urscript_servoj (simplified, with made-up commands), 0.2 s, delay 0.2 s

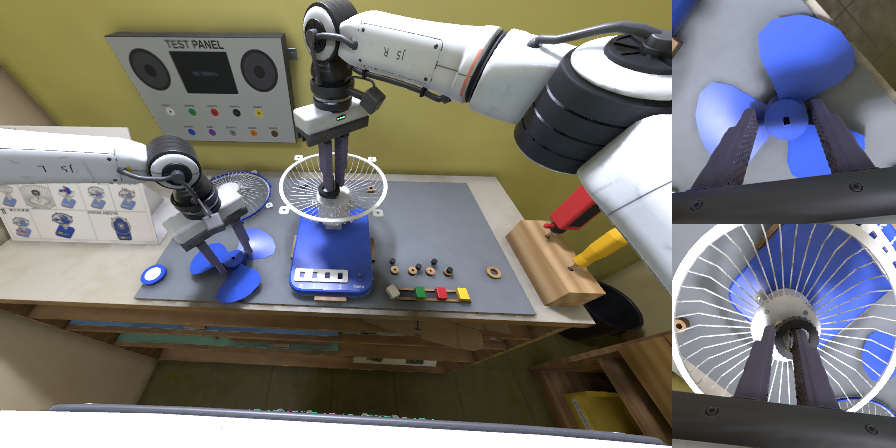R joints 102 -3 -95 51 -78 93 -163, 545 24 171, 1 0 -100, -61 79 -1, 20. L joints 111 51 -125 112 -85 68 -72, 420 252 41, 0 0 -100, -79 62 0, 59. Torso joints 353. Camera 148 3 489, 65 3 -76, 4 -100 0
right: servoj([1.7768, -0.0510, -1.6570, 0.8968, -1.3574, 1.6255, -2.8509])
right: rq_move(215)
left: servoj([1.9308, 0.8914, -2.1832, 1.9590, -1.4788, 1.1884, -1.2565])
left: rq_move(137)
set_torso([0.353])

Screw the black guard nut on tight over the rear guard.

right: servoj([1.7770, -0.0482, -1.6539, 0.9086, -1.3545, 1.6194, -2.8427])
right: rq_move(255)
left: servoj([1.9316, 0.8938, -2.1836, 1.9613, -1.4798, 1.1882, -1.2565])
